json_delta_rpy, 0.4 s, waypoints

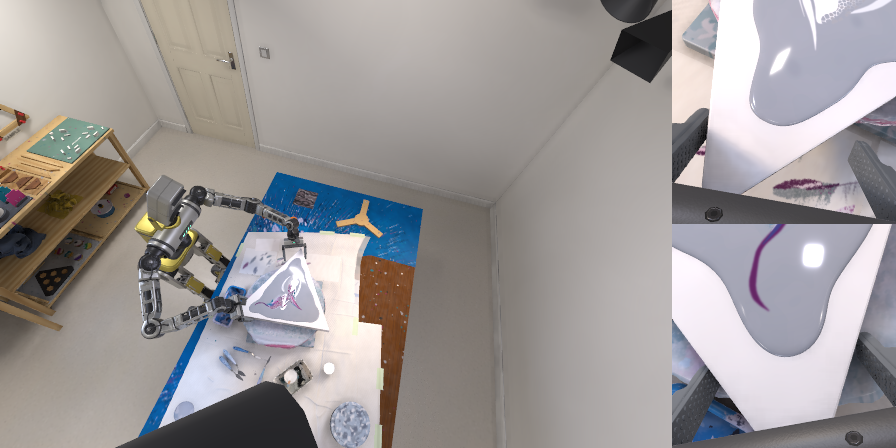R 513 -224 878, 41 30 -86, 61 -79 1, 110. L 644 138 880, 27 -59 -76, -91 -42 0, 110. Base. Camera 986 -613 2489, -9 55 -83, 96 27 7

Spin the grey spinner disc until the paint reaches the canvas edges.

{"right": {"position": {"x": -16.6, "y": -11.1, "z": 25.1}, "rotation": {"roll": 0.5, "pitch": 0.2, "yaw": 1.3}}, "left": {"position": {"x": -11.5, "y": 22.5, "z": 35.8}, "rotation": {"roll": -0.1, "pitch": -0.3, "yaw": 0.6}}, "base": {"forward": -0.3, "left": 0.0, "turn_left": 0.0}}
